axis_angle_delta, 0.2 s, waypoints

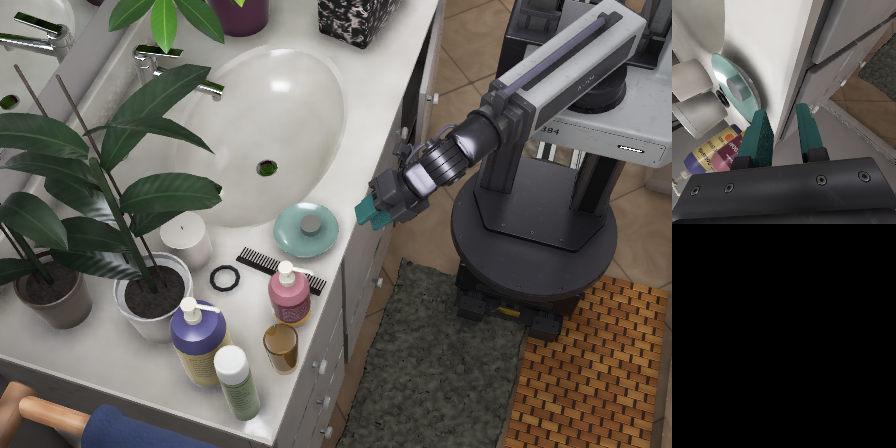R 470 -321 28, 33 -61 -72, -33 63 -70, 28. Base. Camera 1242 -103 1257, -51 -19 -84, -31 95 -2

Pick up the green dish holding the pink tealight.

position: 1.3 -2.4 0.0; rotation: -0.27 0.89 0.36 0.1
base: 0.0 0.0 0.0
